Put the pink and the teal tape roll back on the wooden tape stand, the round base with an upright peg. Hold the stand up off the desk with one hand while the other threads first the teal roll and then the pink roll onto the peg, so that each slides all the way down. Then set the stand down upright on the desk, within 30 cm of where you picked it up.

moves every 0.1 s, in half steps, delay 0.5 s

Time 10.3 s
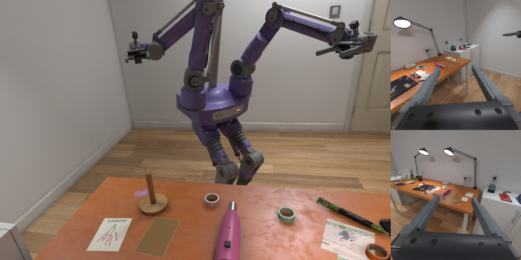C524 R438532516523507403403503478080e514487568 L621537485415507448448501585080e605503589

hold
R502504495 L495504496
R503508485503500501500 L488510490502498499500
R507518465505500502500 L476522479504496495500
R510528445508498503497 L462534466505494493500
R510538429509498504500 L448544453507490492500
R513544417511498503500 L440552446509488491500
R515548411513498504500 L436556443511488490500
R516548410513498504500 L438556442511488490500
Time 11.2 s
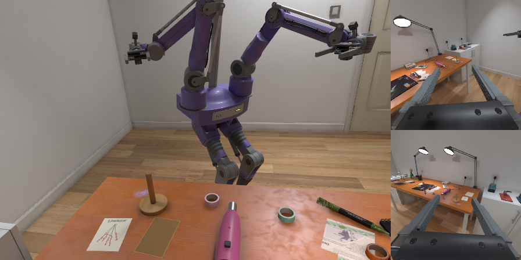C524 R439534514522508403403503478080e515487569 L620538483415508447447501585080e605503588

R516548410513498504500 L437556440509488491500
R514548409513500504496 L436558441509488491500
R514548409512500505500 L436558443511488490500
R516548410512498505500 L436556443510488488500
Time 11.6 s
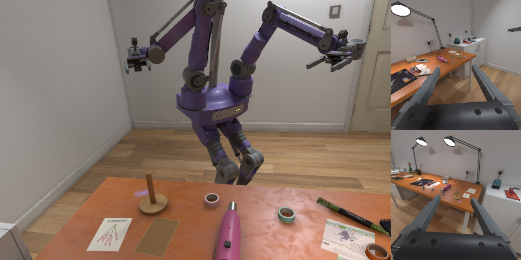C524 R442543495525517405403503476077e513486571 L606550471421518442441499580080e599502586

R516548410513498504500 L436556443510488488500
R514548409513498504500 L436556443511488490500
R514548409514498506500 L438556442511488490500
R514548409513498504496 L436556443511488490500
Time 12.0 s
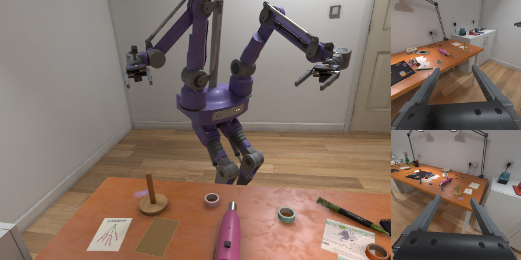C524 R445554475525527407403502474073e506485570 L592562459428527437434498575080e595503582

R515548409512498505500 L436556443509488491500
R515548409512498505500 L436556443508488489500
R515548411513498504500 L441552447508490489500
R515548411513498504500 L449546454509490491500
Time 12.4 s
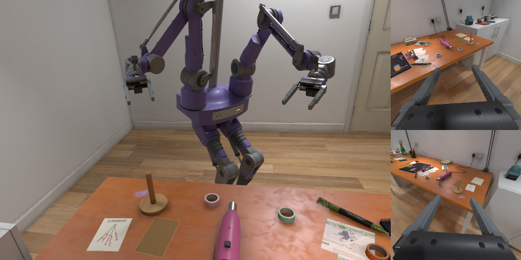C524 R448563458526535410404501473073e499485564 L580573448435536433428498570080e592505577

R515548411513498504500 L462536466508492494500
R515546411512498505496 L475524477504494495500
R516546410512498505500 L486512487
R516546410513498504500 L495504496
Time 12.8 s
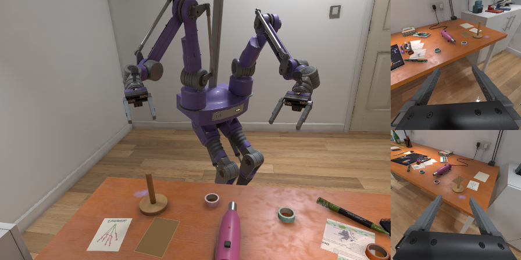C524 R452574438526545414404501471069e491488553 L566585435443545431423499563080e586510570

R514544418512500505500
R512538428509500504500
R510528445508498503500
R506518463
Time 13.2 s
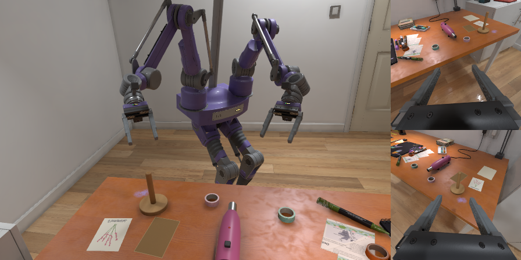C524 R455584419526553420405500469067e486495540 L558592428449550430419500559080e582515564

R504510482503500501500
R502504495
hold
hold
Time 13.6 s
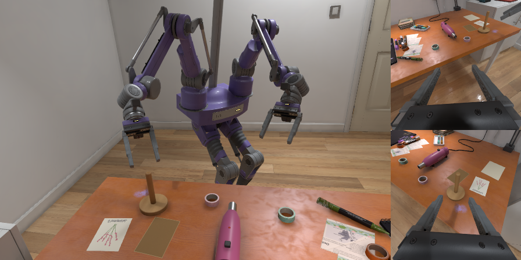C524 R458594400525561425405500468065e482505526 L558593428449550430419500559080e582516564

hold
R500500500500500500497
R502500495
R504504487500500500490
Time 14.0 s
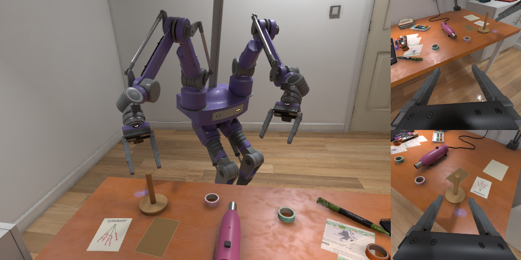C524 R458595398525562426405500468065e482507524 L558592428449550430419500559080e582516564

R509508475
R514508466500500500490
R516510458
R516512453498500501493
R515512456
R515510463
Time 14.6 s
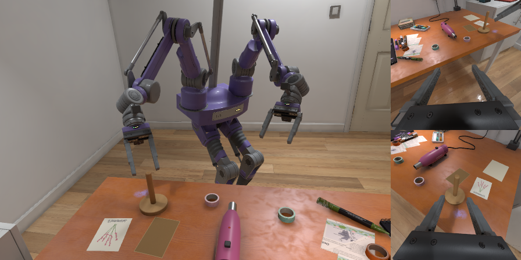C524 R459596395525562426405500468055e482509522 L558592428449550430419500559080e582516564

R510508472
R507506483
R503502492
R501500497500500500497
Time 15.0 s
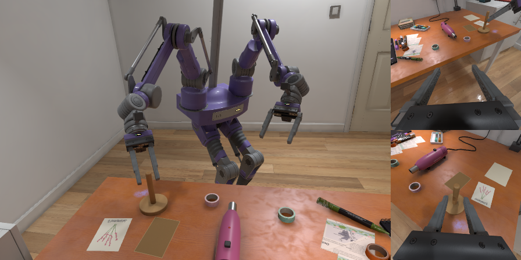C524 R462598385525562426405500468038e482514517 L558593428449550430419500559080e582516564

R500500500500500500497
R500500500500500500462
hold
hold
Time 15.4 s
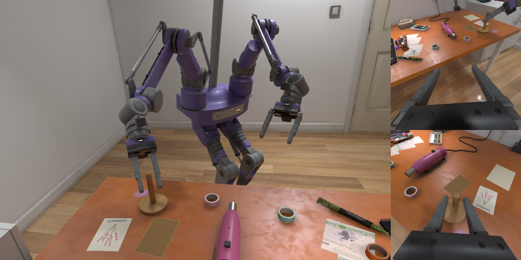C524 R464600381525562426405500468038e482517514 L558592428449550430419500559080e582516564

hold
hold
hold
R500492500
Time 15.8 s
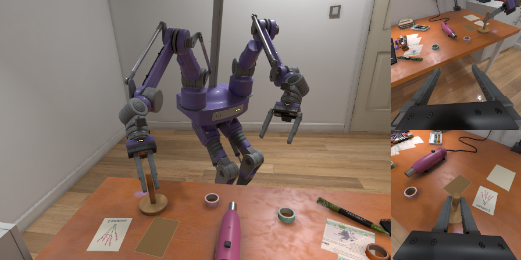C524 R464599381525562426405500468015e482517514 L558592428449550430419500559080e582516564

R501484502
R507474505
R518466509500498500500
R539466514500494500500
R558472520500490500500
R575480527500486500500
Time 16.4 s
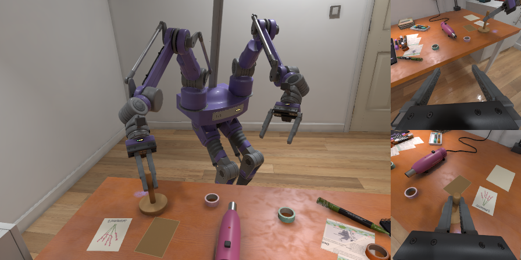C524 R464598381525562426405500468015e482517515 L558593428449550430419500559080e582516564

R585484533499484498500
R590488534499484498500
R590488534500484500500
R590490534500484500500
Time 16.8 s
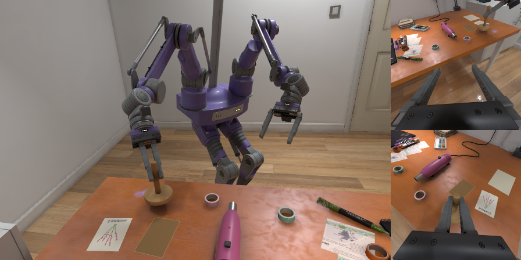C524 R472591384528562427407500464015e486511519 L558592428449550430419500559080e582516564

R590490534500484500500
R590488534500484500500
R590488534500484500500
R590488534500484500500
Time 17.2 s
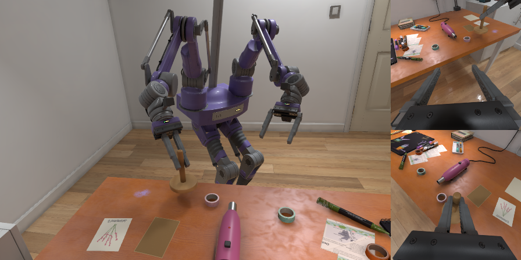C524 R491588391536562431412500453015e492505524 L558592428449550430419500559080e582516564

R590488534500484500500
R590488534502484499500
R590490534502484499500
R590490534500484500500
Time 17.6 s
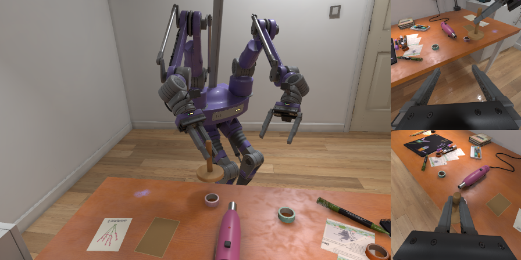C524 R511586398544562435418499443015e498501529 L558592428449550430419500559080e582516564

R588488535499484498500
R579490531499486498500
R568492526500488500500
R548494518500492500500
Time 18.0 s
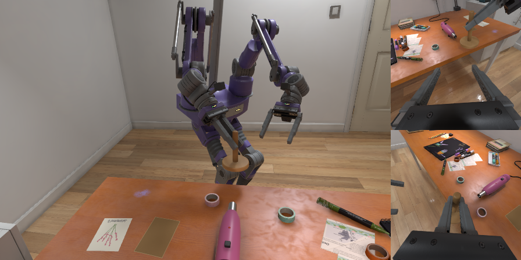C524 R530584406551563441425500434015e502498534 L558592428449550430419500559080e582516564

R529496512500494500500
R514498506
hold
hold
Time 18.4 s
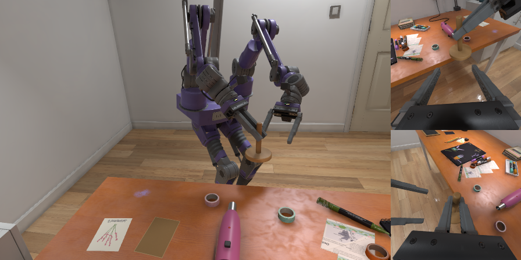C524 R548582412557562447432500427015e506496537 L558592428449550430419500559080e582516564

hold
L495500496
L493502490
L485506481
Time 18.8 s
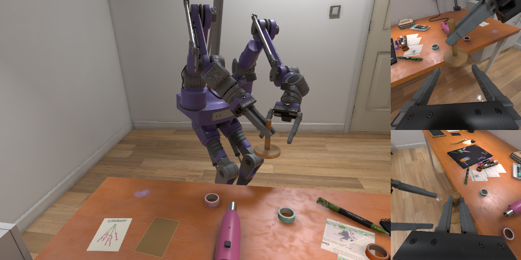C524 R552581414559562448434500425015e507496538 L558592428449550430419500559080e582516564

L481508472
L476508467
L476508467
L479506473
L484506477
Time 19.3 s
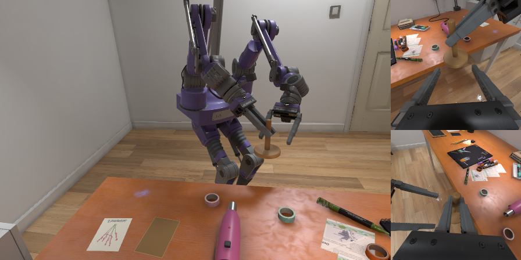C524 R552581414559562448434500425015e507496538 L557593427449550430419500559080e582516563

L486504482
L490502485
L492502489
L494502489
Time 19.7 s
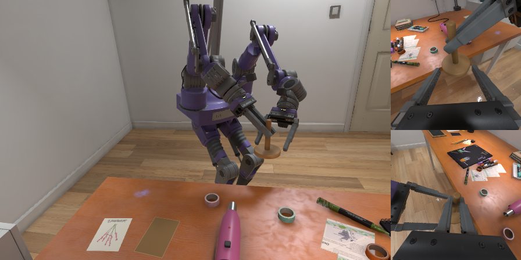C524 R552581414559562448434500425015e507496538 L552595419449551430419500559080e579523558

L496500493
L497500495
hold
L499500498500500500489
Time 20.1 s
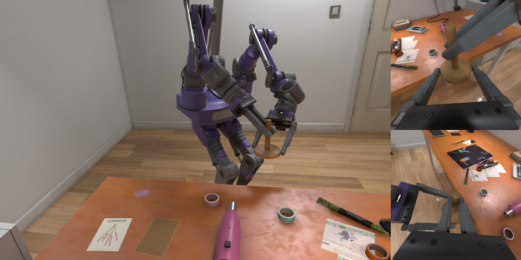C524 R552581414559562448434499425015e507496538 L549596416449551430419500559080e578526556

L500500500
hold
hold
hold
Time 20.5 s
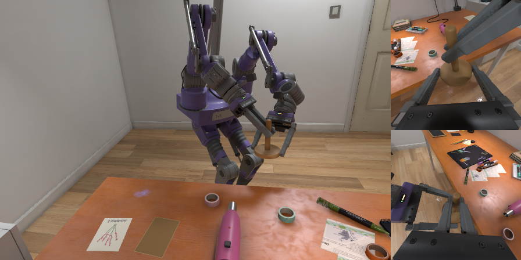C524 R552581414559562448434500425015e507496538 L548596415449550430419500559080e578527555

hold
hold
hold
R500500500500500500521
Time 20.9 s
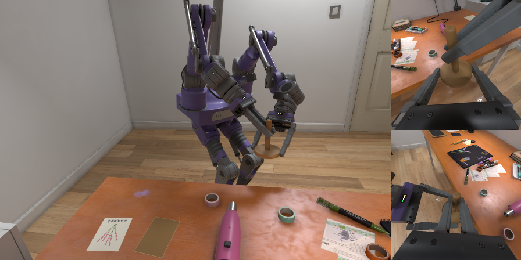C524 R552581414559562448434500425015e507496538 L548596415449551430419500559078e578527555

hold
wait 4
R494492505
R487484509
R475476513
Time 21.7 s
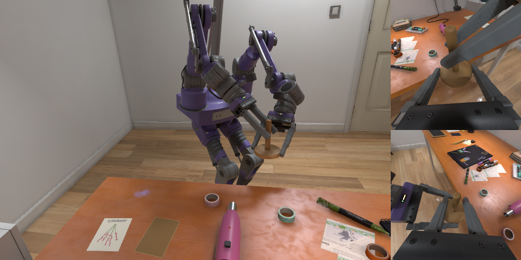C524 R552581414559562448434500425036e507496538 L548596415449551430419500559078e578527555

R463474515
R446482505500502500500
R434496487500504500500
R432516465499504498500
R439532448499504498506
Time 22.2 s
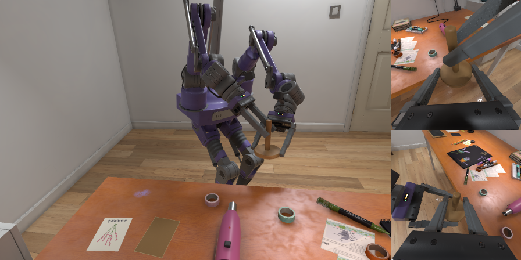C524 R550579415559562448434500425036e506495540 L548596415449551430419500559078e578527555

R461544434500506500500
R487548428500506500514
R513552421500506500500
R529554417500506500507
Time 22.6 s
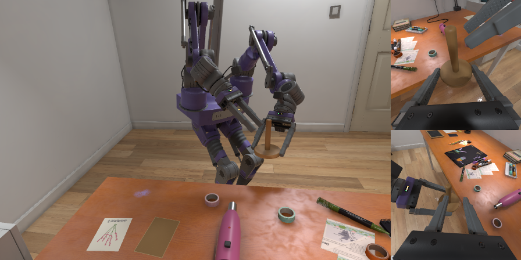C524 R538576415558562447433500426036e503495540 L548596415449551430419500559078e578527555

R536556414499506498500
R538556417497506499505
R533550424498506501500
R528542436500504500500
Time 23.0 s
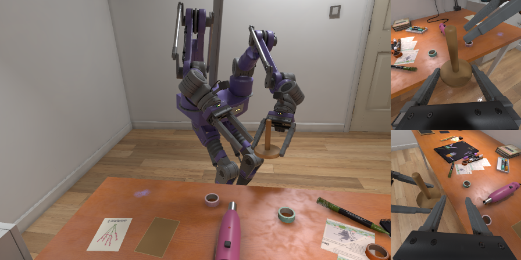C524 R531586400556561445430500429050e502505525 L548596415449551430419500559078e578527555

R520528456499504498500
R513518473
R507508487
R503502496500500500503
